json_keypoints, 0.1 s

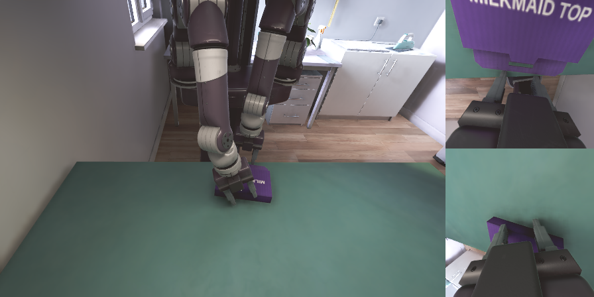R 468 -71 28, 8 39 -92, -1 -92 -39, 55. L 301 -16 13, -4 -1 -100, -35 -94 2, 54. Base. Camera 814 -234 516, -74 19 -64, 20 98 6
{"right": {"points": [458.4, -117.4, 137.8, 468.2, -36.6, 42.1, 467.4, -105.2, 13.1]}, "left": {"points": [305.2, -15.8, 133.0, 287.8, -50.9, 13.7, 313.7, 18.0, 12.4]}, "base": [0.0, 0.0, 0.000]}

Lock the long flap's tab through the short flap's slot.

{"right": {"points": [458.2, -116.3, 134.0, 467.5, -36.9, 37.2, 466.7, -105.0, 9.2]}, "left": {"points": [310.5, -16.4, 131.2, 293.5, -52.7, 12.2, 320.7, 15.6, 10.3]}, "base": [0.2, 0.0, 0.000]}
